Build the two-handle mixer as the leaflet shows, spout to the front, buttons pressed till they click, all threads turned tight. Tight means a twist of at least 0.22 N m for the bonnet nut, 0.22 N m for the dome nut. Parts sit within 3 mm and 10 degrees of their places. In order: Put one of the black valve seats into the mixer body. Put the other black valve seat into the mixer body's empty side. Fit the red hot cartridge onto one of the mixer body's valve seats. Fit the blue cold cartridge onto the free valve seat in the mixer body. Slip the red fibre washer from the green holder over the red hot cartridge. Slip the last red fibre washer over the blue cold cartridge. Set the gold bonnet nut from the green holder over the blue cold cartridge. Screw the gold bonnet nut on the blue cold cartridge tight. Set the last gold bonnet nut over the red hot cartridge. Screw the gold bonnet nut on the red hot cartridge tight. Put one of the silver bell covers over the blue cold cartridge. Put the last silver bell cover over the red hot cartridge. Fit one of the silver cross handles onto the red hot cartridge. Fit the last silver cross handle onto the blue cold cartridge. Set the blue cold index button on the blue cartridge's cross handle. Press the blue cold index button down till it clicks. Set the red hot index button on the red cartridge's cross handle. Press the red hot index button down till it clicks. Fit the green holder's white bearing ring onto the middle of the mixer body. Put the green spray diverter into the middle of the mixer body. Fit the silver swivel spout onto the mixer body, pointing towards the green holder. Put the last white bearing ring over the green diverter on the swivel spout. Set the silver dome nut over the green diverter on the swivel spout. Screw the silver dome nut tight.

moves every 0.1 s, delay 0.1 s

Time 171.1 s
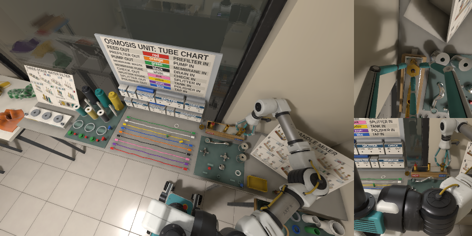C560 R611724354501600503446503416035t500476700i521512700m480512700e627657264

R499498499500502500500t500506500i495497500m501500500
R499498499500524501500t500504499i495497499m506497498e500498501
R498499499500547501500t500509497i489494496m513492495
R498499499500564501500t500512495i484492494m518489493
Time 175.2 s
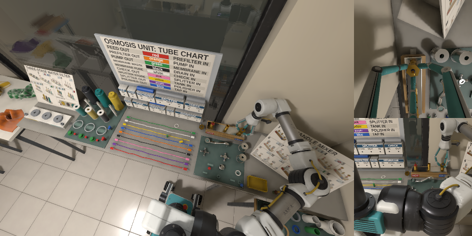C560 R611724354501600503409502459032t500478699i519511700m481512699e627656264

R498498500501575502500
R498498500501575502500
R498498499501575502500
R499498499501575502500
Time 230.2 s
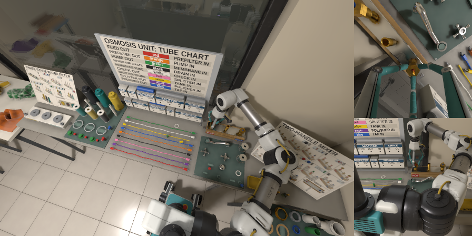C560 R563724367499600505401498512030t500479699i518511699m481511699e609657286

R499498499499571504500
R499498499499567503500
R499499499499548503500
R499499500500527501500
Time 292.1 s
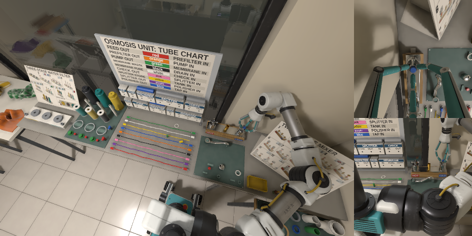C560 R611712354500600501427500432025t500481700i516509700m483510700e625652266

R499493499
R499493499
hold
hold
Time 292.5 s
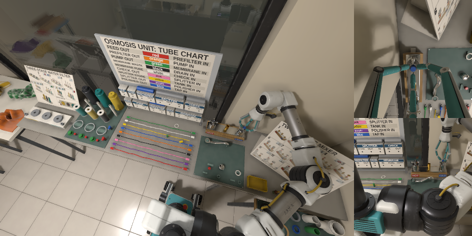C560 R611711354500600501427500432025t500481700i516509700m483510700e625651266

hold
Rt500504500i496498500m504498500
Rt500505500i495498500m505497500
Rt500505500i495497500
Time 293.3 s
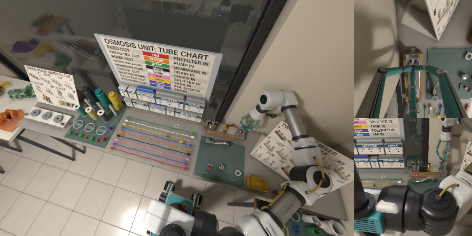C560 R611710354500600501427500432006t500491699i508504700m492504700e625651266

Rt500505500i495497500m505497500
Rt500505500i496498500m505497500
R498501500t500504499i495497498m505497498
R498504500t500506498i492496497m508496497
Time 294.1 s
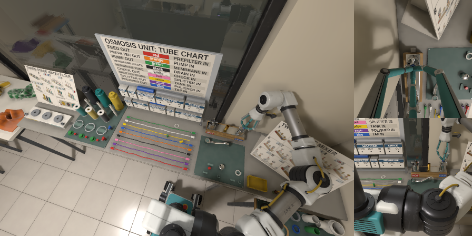C560 R611711355500600501427501432000t500495699i504502699m496502699e626651267

R500514500i477487489m523487489
R500516499
R500518499
R500520499
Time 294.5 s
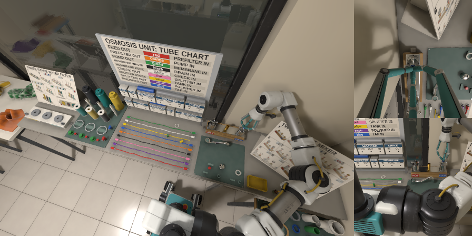C560 R612711355500600501427501432000t500495699i504501699m496502699e626652268

R500522500m522488490
R500524500
R500526500
R500501502500500500500
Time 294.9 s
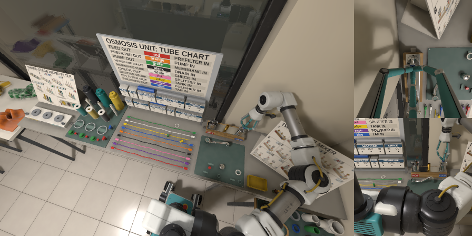C560 R613712356500600502427501432000t500495698i504501698m496502699e627652269

R500501501499500500500
hold
hold
hold
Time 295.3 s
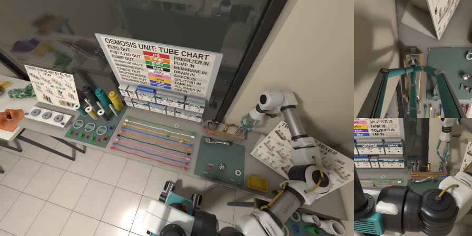C560 R612711355500600501427500432000t500496698i504502699m496503699e625652267

hold
R496497495499501500500
R492493491499503500500t500513495i482489492m518489492
R480494480499506500500t500505499i493496497m507495497
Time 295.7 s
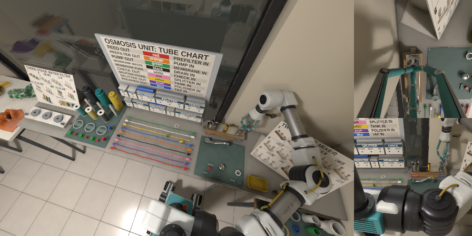C560 R611711353500600500426500433000t500496699i504502699m496503700e625651266

R468497469500509500500t500504499i494497498m505496498
R459504459500510500500t500504499
R454510454500511500500
R452514452500511500500
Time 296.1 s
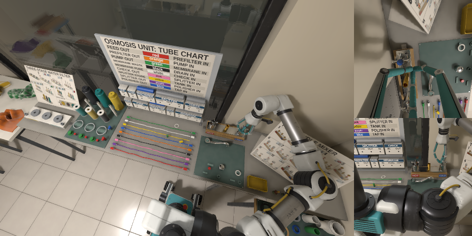C560 R600711342500600500419501441000t500494699i505503700m495503700e629653259

R451515452499511500500
R451516452499511500500
R451517452499510501500t500504498
R452518453499510501500t500499499i498500498m501499498e506507487
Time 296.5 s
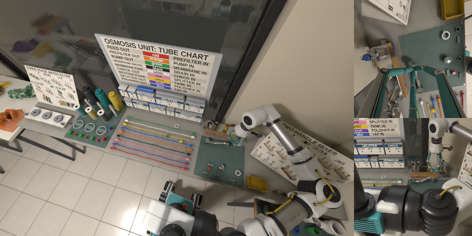C560 R584717327501600500413501451000t500494699i505503700m495502700e632656254

R452519453499510501500t500491499i507505499m492504499
R452520453499510500500t500486500i513508500m487507500
R453521452499510500500t500487501i513508501m488507501
R453522453499511500500i508504501
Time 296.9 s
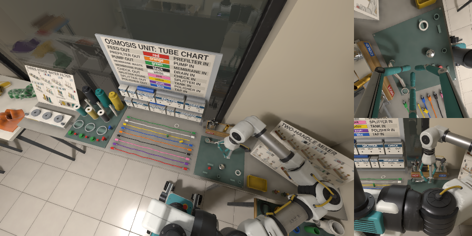C560 R567725311501600500407501462027t500480699i517510700m483509700e633658253

R454523454499511501500
R457524458499511501500
R463523464500510501500t500501500i499500500m500501500
R474521474500508501500
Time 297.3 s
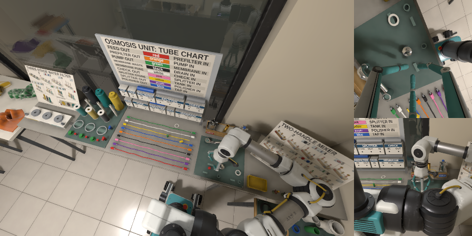C560 R555732299501600500404500473029t500479700i518511700m482510700e631663256

R484518484e499507501
R492512492499503500500e500504500
hold
hold
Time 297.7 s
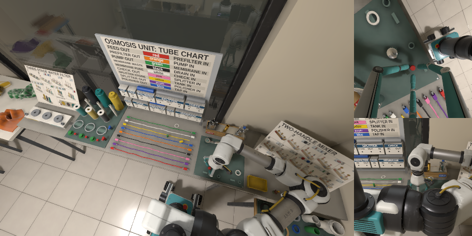C560 R551736295500600499403500477028t500480699i517511700m482510700e630665257

R499500500500500500500
hold
R499499500
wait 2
R499505501
R498510502501500500500
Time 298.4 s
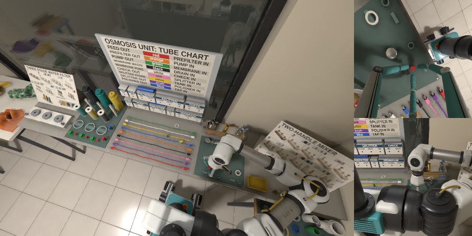C560 R551737295500600499403500477028t500480699i517511700m482510700e631665257

R498514502
R498513501
hold
R499504500
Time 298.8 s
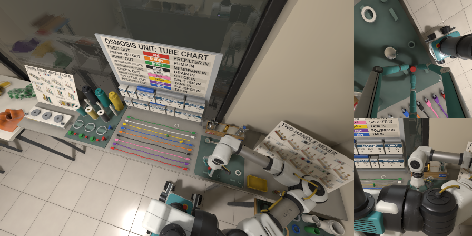C560 R551741296500600500403500477028t500480699i517511700m482510700e630667257

hold
hold
Rt500503500i497498500m503498500
Rt500505500i495497500m505497500
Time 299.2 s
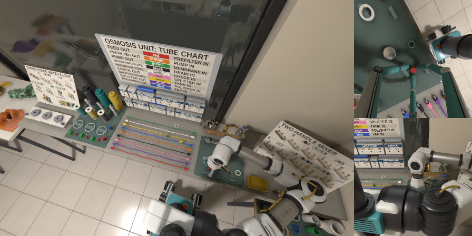C560 R551741296500600500403500477025t500481699i516510700m483510700e630667257

Rt500505500i495497500
Rt500505500i495497500m505497500
Rt500505500i495497500m505497500
Rt500501500i495497500m505497500
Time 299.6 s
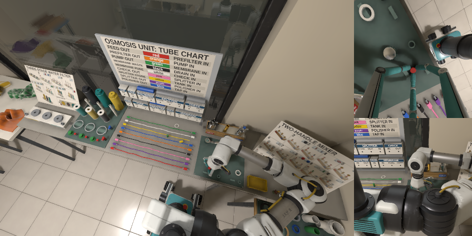C560 R551741296500600500403500477015t500486700i511507701m488507701e630667257

Rt500503499i495497498m505497498
Rt500508497i490494495m510494495
Rt500510497i489494495m511494495
Rt500509497
hold
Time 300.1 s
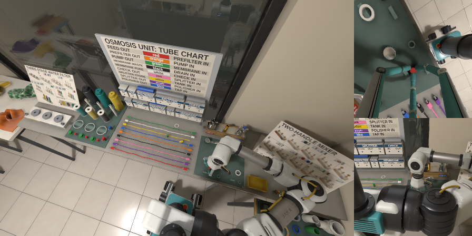C560 R551741296500600500403500477013t500487699i510507700m489507700e630667257

hold
R498494499
R499489500
R499481506500499500500
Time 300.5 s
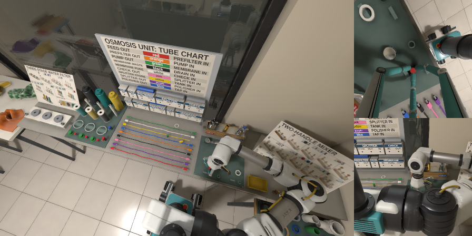C560 R551740296500600500403500477013t500487699i510507700m489507700e630667257

R501476514500497500500
R503472530500495500500
R505469543500494500500
R507468554500494500500
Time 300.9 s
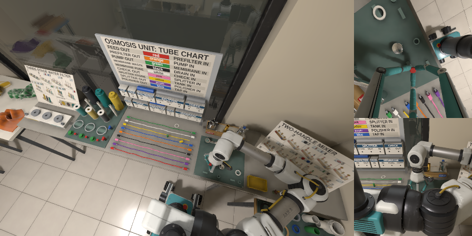C560 R552732304500600500404500473013t500487699i510507700m489507700e629663260

R507469559500494500500
R508470560500494499500e486483523
R508472561501493499500
R508472561501493499500
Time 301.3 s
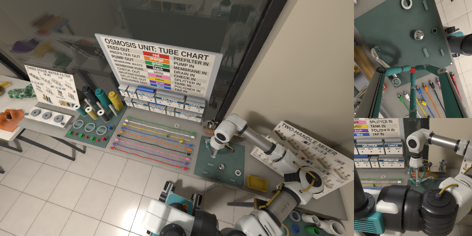C560 R555723323500600499406500466013t500487699i510507700m489507700e624658269

R507474562501493500500
R508474563501494500500
R508476563501494500500
R508477563501493499500
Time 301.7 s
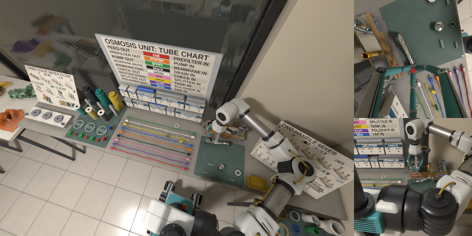C560 R559714346500600499409499459013t500487699i510507700m489507700e617654278

R508479562501493499500
R507484556501493499500
R506489548501494500500
R504498533501495500500
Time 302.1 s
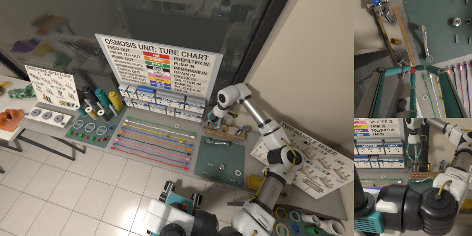C560 R562709364500600499412499452013t500487699i510507700m489507700e607650287

R502504520
R501506509
hold
R499501500
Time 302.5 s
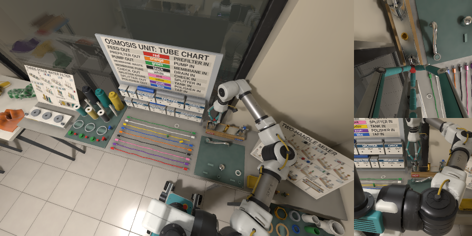C560 R563711367500600499413499450013t500487699i510507700m489507700e604651290

Ri490493496m510493496
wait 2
R499500499
R499502500
R499503500
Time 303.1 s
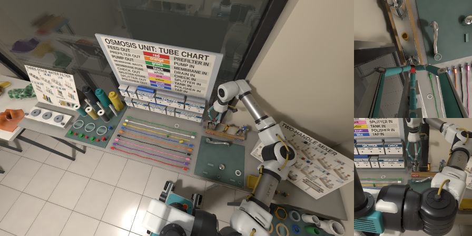C560 R563712368500600500413500450013t500487699i511506700m488506700e605651290

R499504500
R499504500
R499504499
R499503499
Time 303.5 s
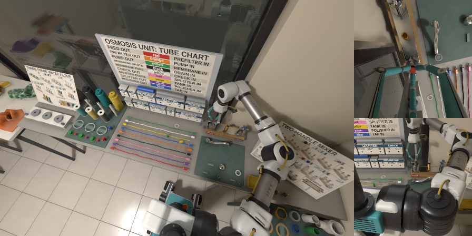C560 R563713368500600500413500450013t500487699i511506700m488506700e605652290

R499503499
hold
hold
hold
Rt500504499i495497498m505496498
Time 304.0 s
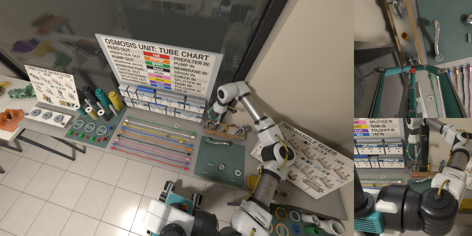C560 R563714368500600500413500450015t500486699i511507700m487507700e605652290

Rt500499500i500500501m500500501
Ri501500500m499501500
Rt500498500i501501500m499501500
R498499500t500498500i502501499m498501499
Rt500497500i502501500m498501500
Rt500496500i505503500m496502500
Ri504502500
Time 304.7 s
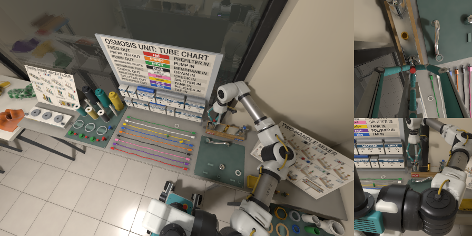C560 R563714368500600500413500450022t500482699i514508700m485509700e605652290

Rt500499500m498501500
R499499499
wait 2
R499497499
R499495499
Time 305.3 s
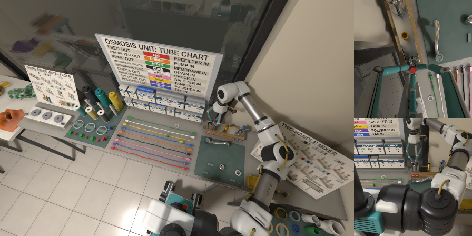C560 R563714368500600500413500450026t500481699i517510700m483510700e605652289

R498493499
R498492499
R498492499
R498492499
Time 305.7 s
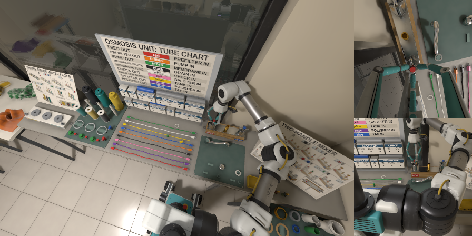C560 R563712368500600500413500450026t500481699i517510700m483510700e605651290

R499493499
hold
hold
hold
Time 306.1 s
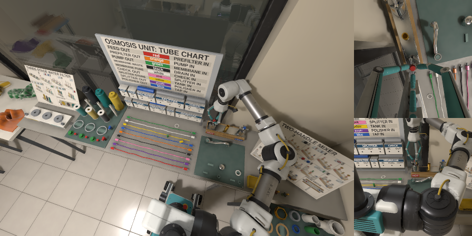C560 R563711368500600500413500450026t500481699i517510700m483510700e604651290

Rt500505500i495497500m505497500
hold
Rt500505500m505497500
Rt500505500i495497500m505497500
Rt500505500i495497500m505497500
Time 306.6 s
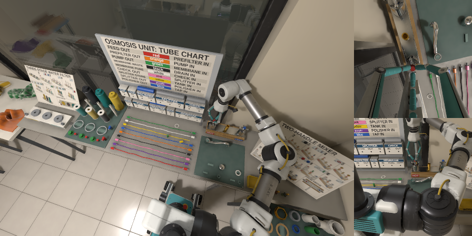C560 R563711368500600500413500450013t500487699i511507700m489506700e604651290

Rt500505500m505497500
Rt500505500i495497500m505497500
Rt500505500i495497500m505497500
Rt500505500m504498500
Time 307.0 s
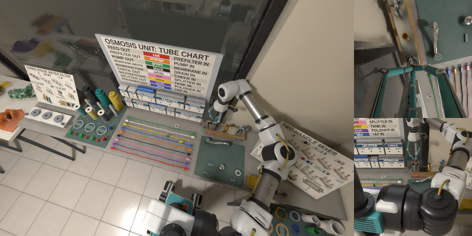C560 R563711368500600500413500450000t500494700i506503700m495503701e604651290

Rt500504499i496497498m506497498
R498500499t500506498i493496497m508495497
R498502499
R498505499i493496497
R499506499m508495497
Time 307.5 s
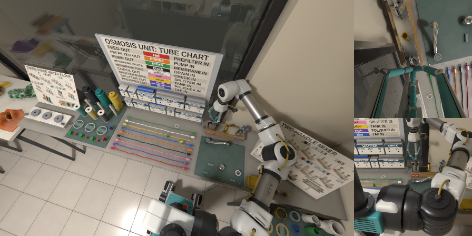C560 R563711368500600500413500450000t500494700i505503700m496502700e605651290

R499508499
R500510500t500511496i486492494m515492494
R500513500t500517493i479488490m522488489
R500515500t500518492i477487489m523487488
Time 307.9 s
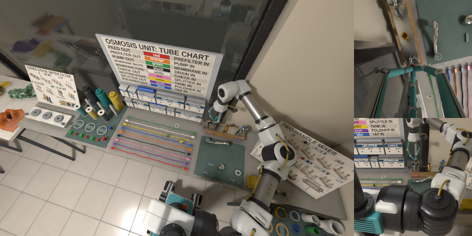C560 R563711368500600501413500450000t500495699i505502699m496502700e605651290

R500517500m523487489
R500518500t500517493i478488490
R500520500
R500522500499499499500
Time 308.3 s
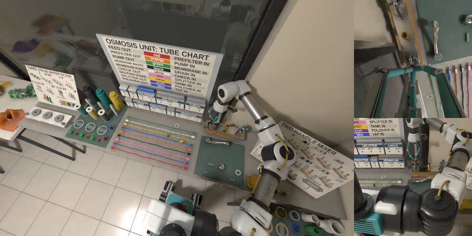C560 R563712369499600501413500450000t500495699i505502699m496502699e605652292

R500525500
R500527500
R500501501499500500500
hold
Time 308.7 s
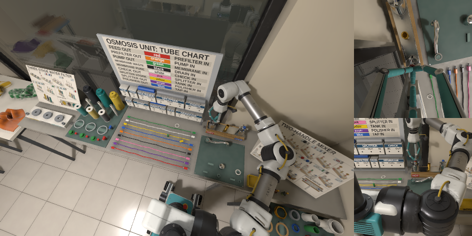C560 R563712370500600501414501449000t500495698i504502698m497502698e605652292

hold
Rm522487490
hold
hold
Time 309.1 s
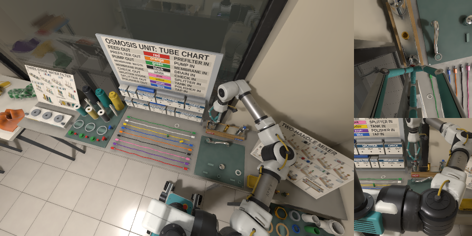C560 R563711368500600500414500450000t500496698i504503699m497503699e605651290

R501496495
R503493488t500512495i484490492m516489492
R507493472499500500500t500499498i496497496m504497496
R510497455t500475501i520510500m480511500
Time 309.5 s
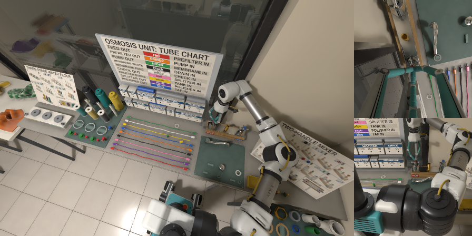C560 R565710363500600500414500450000t500493698i505502698m496502699e607651287

R514504441499499501500t500465502i535520501m464521501
R516509435t500463502i535520502m465521502
R517512432t500479500m479512500
R517514432499500501500i507504499
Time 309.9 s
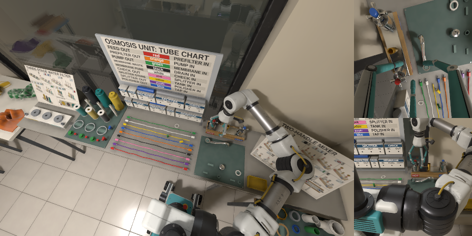C560 R569713345499600500414499449078t500455700i540522700m461523700e621654273

R517516432498500501500i501501500
R517517433
R516517433498499501500t500501500i499501500m501500500
R516518433
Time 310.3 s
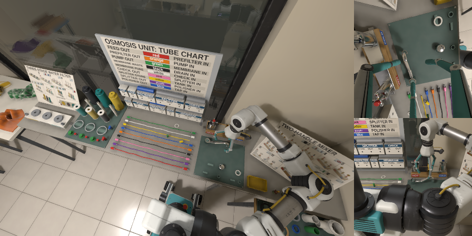C560 R575719321498600499414498449081t500453700i541523700m459524700e631658256

R516519433499499501500i499500500
R516520433
R516521434499499501500
R515522435498499502500e514503428
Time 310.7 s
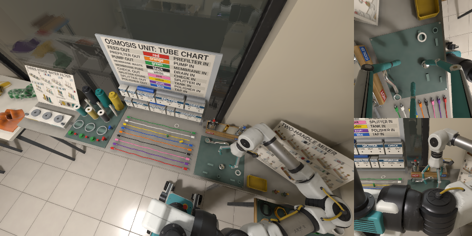C560 R580725302497600499415497448080t500453700i540523700m460524700e638661235

R514523440
R512523448
R509521463
R505518478
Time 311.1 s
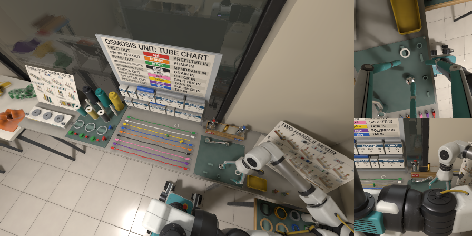C560 R584733285496600498415495448080t500453700i540523700m460524700e640662216

R501512490
hold
hold
hold
